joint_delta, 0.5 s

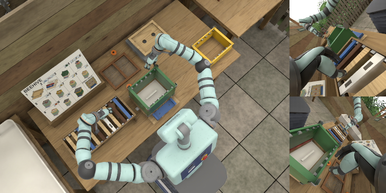R joints 81 61 -36 77 148 -113 -17, 571 -218 275, 1 1 -100, -2 100 1, 34, tips 13 16 104, 18 62 105, 3 63 105. L joints 120 76 -116 98 -33 53 81, 528 183 203, 7 -15 -99, 1 99 -15, 34, tips 12 -16 104, 18 -62 105, 4 -63 105. Torso joints 156. Base. Camera 48 284 1740, 26 -22 -94, -66 -75 -1

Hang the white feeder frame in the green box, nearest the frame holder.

R498499500499498501498501t500500500i500500500m500500500 L506506480492454554514500t500500500i501499500m500500500 T501 B500500500
